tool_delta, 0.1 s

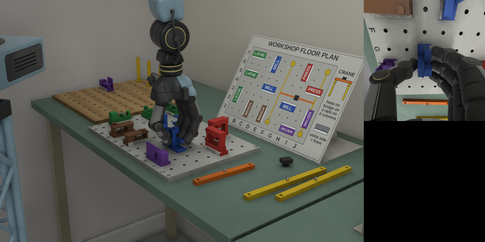R -22 499 1229, 4 100 4, 81 -5 58, 23, tips 0 -24 176, 30 22 178, 0 22 178, -30 22 178. Camera 539, 0 35 94, 100 0 0

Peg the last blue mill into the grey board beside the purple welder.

R500500503500500500485t500510497i500495498m500495499r500494498
